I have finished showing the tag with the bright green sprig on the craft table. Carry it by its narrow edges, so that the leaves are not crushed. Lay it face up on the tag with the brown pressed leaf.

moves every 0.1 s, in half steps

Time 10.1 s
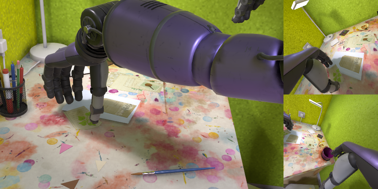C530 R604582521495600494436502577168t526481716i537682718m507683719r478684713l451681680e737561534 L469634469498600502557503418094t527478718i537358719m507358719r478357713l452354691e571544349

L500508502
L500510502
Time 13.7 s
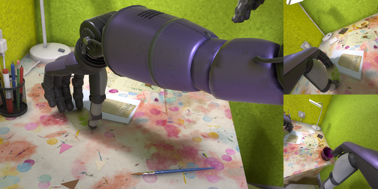C530 R604582521495600493436502577168t526481716i537682718m507683719r478684713l451681680e737561534 L469640469498600502557503418081t527472717i536367719m507363720r478370713l452367691e571545351

hold
hold
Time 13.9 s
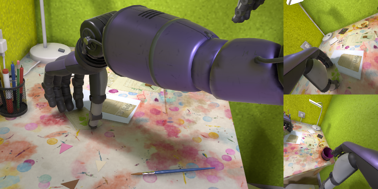C530 R604582521495600493436502577168t526481716i537682718m507683719r478684713l451681680e737561534 L469640469498600502557503418081t527472717i536367719m507363720r478370713l452367691e571545351

hold
L502496500
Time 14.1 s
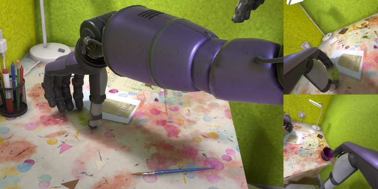C530 R604582521495600493436502577168t526481716i537682718m507683719r478684713l451681680e737561534 L469640469498600502557503418081t527472717i536367719m507363720r478370713l452367691e571545351

hold
hold
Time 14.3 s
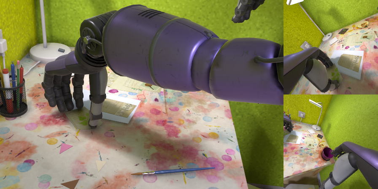C530 R604582521495600493436502577168t526481716i537682718m507683719r478684713l451681680e737561534 L469640469498600502557503418081t527472717i536367719m507363720r478370713l452367691e571545351

L502494498
L502492498
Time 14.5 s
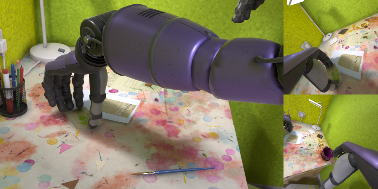C530 R604582521495600493436502577168t526481716i537682718m507683719r478684713l451681680e737561534 L469639469498600502557503418081t527472717i536367719m507363720r478370713l452367691e571544351

L502484498
L504476500
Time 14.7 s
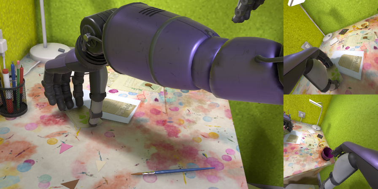C530 R604582521495600493436502577168t526481716i537682718m507683719r478684713l451681680e737561534 L469638469498600502557503418081t527472717i536367719m507363720r478370713l452367691e571544350

L502464500
L502460498
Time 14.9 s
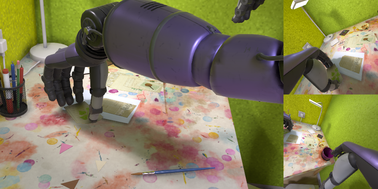C530 R604582521495600493436502577168t526481716i537682718m507683719r478684713l451681680e737561534 L469634469498600502557503418081t527472717i536367719m507363720r478370713l452367691e571544349

L502464500
L502476500
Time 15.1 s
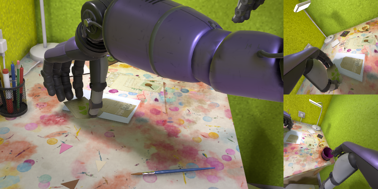C530 R604582521495600493436502577168t526481716i537682718m507683719r478684713l451681680e737561534 L469630469498600502557503418081t527472717i536367719m507363720r478370713l452367691e570543348

L502488500
hold
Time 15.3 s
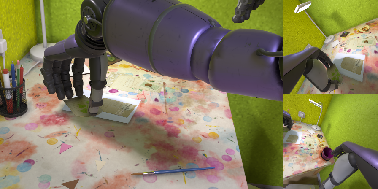C530 R604582521495600493436502577168t526481716i537682718m507683719r478684713l451681680e737561534 L469629469498600502557503418081t527472717i536367719m507363720r478370713l452367691e570543348

hold
L514496514500496500500
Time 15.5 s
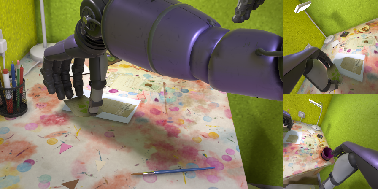C530 R604582521495600493436502577168t526481716i537682718m507683719r478684713l451681680e737561534 L469629469498600502557503418081t527472717i536367719m507363720r478371713l452367691e570543348

L526490530500490500500
L543488551500484500500
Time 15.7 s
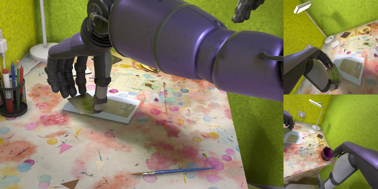C530 R604582521495600494436502577168t526481716i537682718m507683719r478684713l451681680e737561534 L472628473499600503561503421081t527472717i536367719m507363720r478371713l452367691e572545350

L553486567500480500500
L563490579500478500500
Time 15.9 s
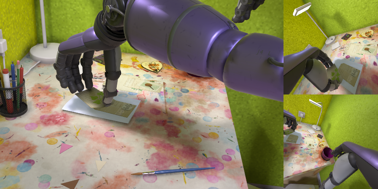C530 R604582521495600494436502577168t526481716i537682718m507683719r478684713l451681680e737561534 L478627481499600503568503427081t527472717i536367719m507363720r478371713l452367691e577549355

L565490583498478500500
L565492587498478500500
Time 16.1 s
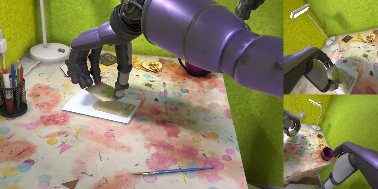C530 R604582521495600494436502577168t526481716i537682718m507683719r478684713l451681680e737561534 L484626490499600503575503434081t527472717i536367719m507363720r478371713l452367691e584554364

L565496587498476500500
L567500585500476500500e536524603
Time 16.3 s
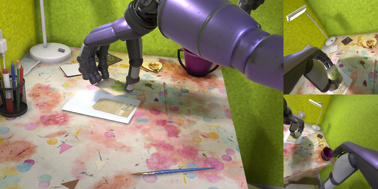C530 R604582521495600494436502577168t526481716i537682718m507683719r478684713l451681680e737561534 L491626499500600503581502442081t527472717i536367719m507363720r478371713l452367691e592558374

L567500587500478500500e499508576
L565504585500478500500e467496561
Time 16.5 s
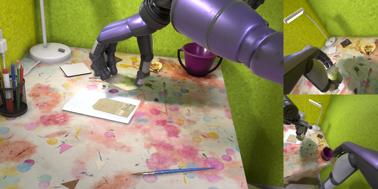C530 R604582521495600494436502577168t526481716i537682718m507683719r478684713l451681680e737561534 L498626508499600503586503450081t527472717i536367719m507363720r478371713l452367691e595560381

L563510583500478500500e453492559
L563518579500480498500e445488561
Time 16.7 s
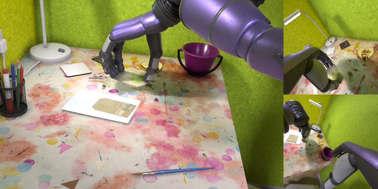C530 R604582521495600494436502577168t526481716i537682718m507683719r478684713l451681680e737561534 L505628517498600503591503459081t527472717i536367719m507363720r478371713l452367691e592560386

L559526571500480498500e439484561
L543532555502484498500e451484557
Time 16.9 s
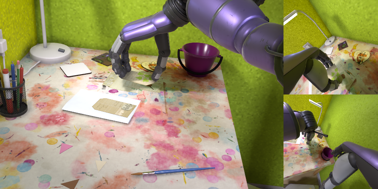C530 R604582521495600494436502577168t526481716i537682718m507683719r478684713l451681680e737561534 L510631524497600502594504467081t527472717i536367719m507363720r478371713l452367691e588559391

L529536538502490496500e479492554
L516532518502494494500e493496542
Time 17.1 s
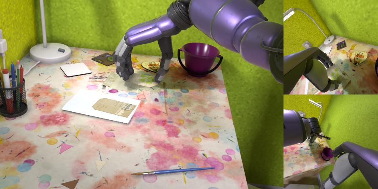C530 R604582521495600494436502577168t526481716i537682718m507683719r478684713l451681680e737561534 L513635528498600502596503471081t527472717i536367719m507363720r478371713l452367691e587558396

L510522506502496496500
L506514500
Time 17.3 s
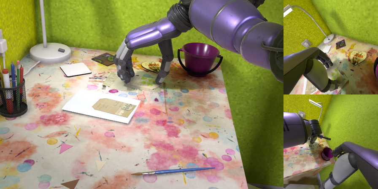C530 R604582521495600493436502577168t526481716i537682718m507683719r478684713l451681680e737561534 L513637529499600502596502472081t527472717i536367719m507363720r478371713l452367691e588559398

L504512498
L502510498
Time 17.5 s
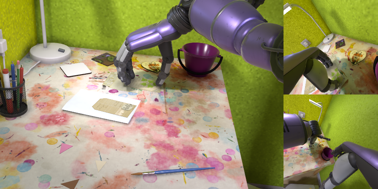C530 R604582521495600494436502577168t526481716i537682718m507683719r478684713l451681680e737561534 L513639528499600502596502472081t527472717i536367719m507363720r478371713l452367691e588559398

L502504500
L502500500
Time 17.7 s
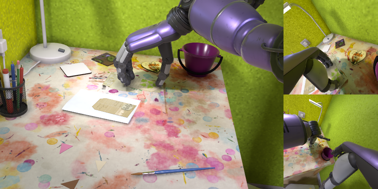C530 R604582521495600493436502577168t526481716i537682718m507683719r478684713l451681680e737561534 L513640528499600503596502472081t527472717i536367719m507363720r478371713l452367691e589559398

hold
hold
